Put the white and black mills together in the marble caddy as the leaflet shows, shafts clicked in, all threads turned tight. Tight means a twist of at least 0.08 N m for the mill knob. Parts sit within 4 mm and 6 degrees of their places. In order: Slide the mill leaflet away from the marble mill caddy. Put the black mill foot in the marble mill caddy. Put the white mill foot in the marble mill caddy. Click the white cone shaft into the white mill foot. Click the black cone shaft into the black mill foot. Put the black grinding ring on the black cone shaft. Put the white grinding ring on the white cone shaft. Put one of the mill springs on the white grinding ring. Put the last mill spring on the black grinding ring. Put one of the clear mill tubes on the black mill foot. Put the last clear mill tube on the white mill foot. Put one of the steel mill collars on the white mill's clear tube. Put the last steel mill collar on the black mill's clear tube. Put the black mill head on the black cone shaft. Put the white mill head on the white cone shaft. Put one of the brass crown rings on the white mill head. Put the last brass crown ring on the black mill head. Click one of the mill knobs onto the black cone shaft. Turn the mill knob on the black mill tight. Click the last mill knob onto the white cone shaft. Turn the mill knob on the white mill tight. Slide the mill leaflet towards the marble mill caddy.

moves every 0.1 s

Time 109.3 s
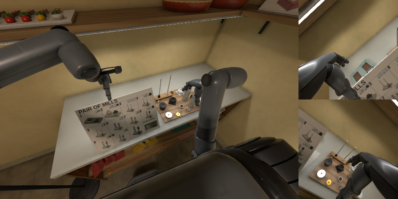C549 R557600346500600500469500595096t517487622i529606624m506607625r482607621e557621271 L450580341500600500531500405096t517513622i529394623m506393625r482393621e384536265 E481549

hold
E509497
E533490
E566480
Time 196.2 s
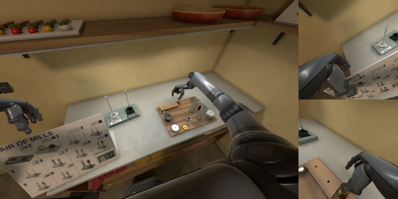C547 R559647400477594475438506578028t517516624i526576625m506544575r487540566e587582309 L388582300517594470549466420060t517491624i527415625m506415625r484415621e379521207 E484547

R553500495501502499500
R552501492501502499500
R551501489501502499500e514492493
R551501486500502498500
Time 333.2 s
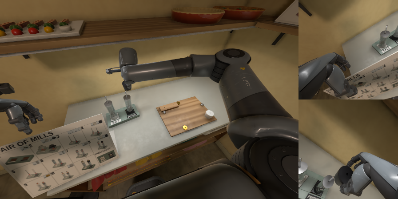C547 R466592373501600500469500595032t517513624i526578625m506545564r487542557e563539328 L387583300517594470549466420060t517491624i527415625m506415625r484415621e379522207 E484547

R495500497
R495500497
R496501497
R496501497
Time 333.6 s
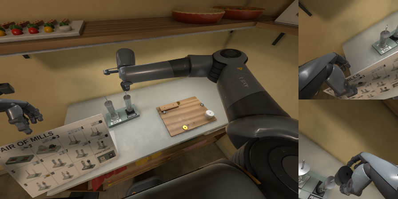C547 R464593372501600500469500595032t517513624i526578625m506545564r487542557e561539328 L387583300517594470549466420060t517491624i527415625m506415625r484415621e379522207 E484547

R495501497
R495500497
R496500498
R498501499
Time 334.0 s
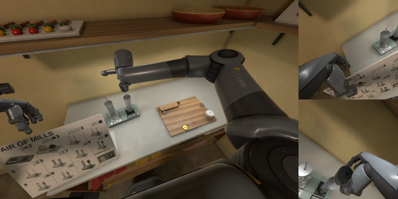C547 R462593371501600500469500595032t517513624i526578625m506545564r487542557e560540329 L388583300517594470549466420060t517491624i527415625m506415625r484415621e379522207 E484547

R500502500
R501503500
R500503500
R500503499e499499500
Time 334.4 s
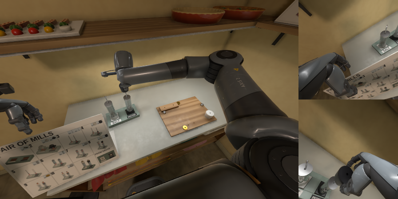C547 R462594371501600500469500595032t517513624i526578625m506545564r487542557e559540329 L387583300517594470549466420060t517491624i527415625m506415625r484415621e379522207 E484547

R500503500e499499500
R500503500e499499500
R501504500
R501499500
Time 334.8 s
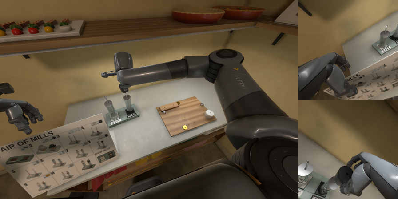C547 R462595371500600501469499595032t517513624i526578625m506545564r487542557e559540329 L387582300517594470549466420060t517491624i527415625m506415625r484415621e379522207 E484547

hold
hold
R500500500
hold
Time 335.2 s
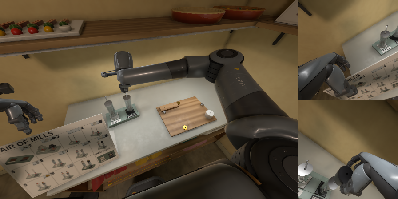C547 R462595371501600500469500595032t517513624i526578625m506545564r487542557e559539328 L387582300517594470549466420060t517491624i527415625m506415625r484415621e379522207 E484547

hold
R501495500
R501491500499501501500
R500493500
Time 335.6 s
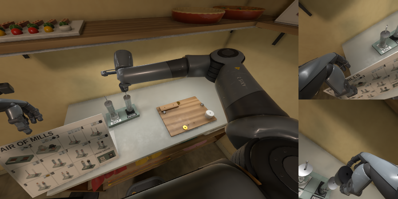C547 R462593371500600500470500595032t517513624i526578625m506545564r487542557e560539328 L388582300517594470549466420060t517491624i527415625m506415625r484415621e379522207 E484547

hold
hold
hold
hold
R501501501
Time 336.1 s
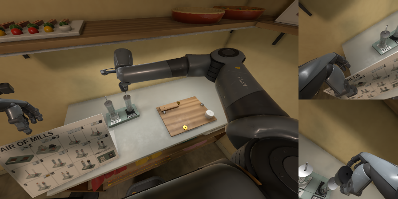C547 R462592371500600500470500595032t517513624i526578625m506545564r487542557e559539328 L388582300517594470549466420060t517491624i527415625m506415625r484415621e379522207 E484547

R501502502
R501502501
R500502500
R500503499
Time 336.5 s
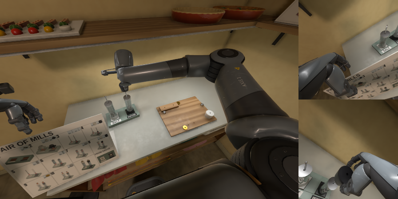C547 R462594371500600500470500595032t517513624i526578625m506545564r487542557e559539328 L387582300517594470549466420060t517491624i527415625m506415625r484415621e379522207 E484547

R500503499
R501503500
R501504500
R501504500
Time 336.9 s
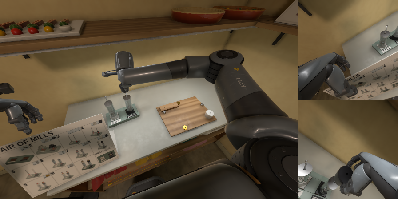C547 R462595371500600500470500595032t517513624i526578625m506545564r487542557e560540329 L388582300517594470549466420060t517491624i527415625m506415625r484415621e379522207 E484547

R500504500
R500503500
R500502499
hold
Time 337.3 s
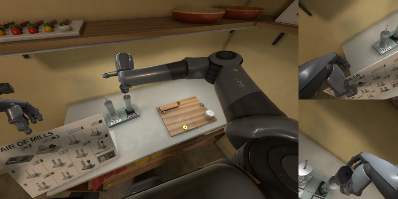C547 R462597371500600499470500596032t517513624i526578625m506545564r487542557e560541329 L388582300517594470549466420060t517491624i527415625m506415625r484415621e379522207 E484547

hold
hold
R500507500
R500515500
R500522500
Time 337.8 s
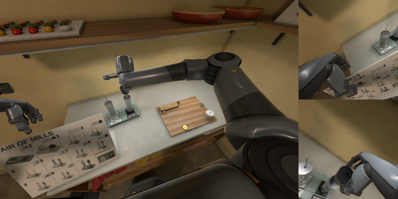C547 R462600371500600499470500595032t517513624i526578625m506545564r487542557e559543329 L387582300517594470549466420060t517491624i527415625m506415625r484415621e379522207 E484547

R500525500
R500522500
R500516500t501508500i499491499r500501500
R500507500t500503500i500497500r500501500
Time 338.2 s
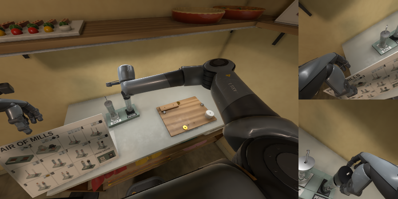C547 R462609371500600499470501595032t517513624i526578625m506545564r487542557e559548329 L387582300517594470549466420060t517491624i527415625m506415625r484415621e379522207 E484547

Rt500499500i500501500r500499500
Rt500499500i500501500r500499500
Rt500498500i500502500
Rt500498500i500502500
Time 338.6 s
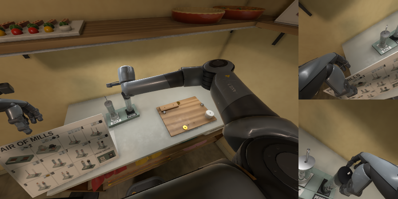C547 R462610371500600499470500595035t516510624i527580625m506545564r487542557e559548329 L387582300517594470549466420060t517491624i527415625m506415625r484415621e379522207 E484547

R500500500t501495500i501506500m500500502r500500502
Rt501493500i501508500m500499505r500499505
Rt500496500m500499507r500499505
Rt500498500i500502500m500499507r500499506
